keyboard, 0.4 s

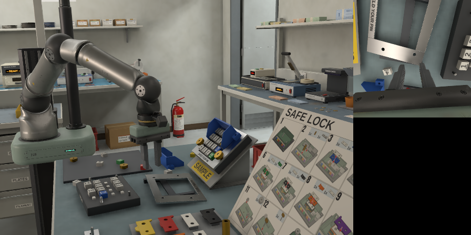R -86 368 1053, 1 100 -1, -84 0 -55, 30. Base. Camera 428, -1 21 98, 100 3 0

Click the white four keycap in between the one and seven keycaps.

> d42 f20 w52 q4
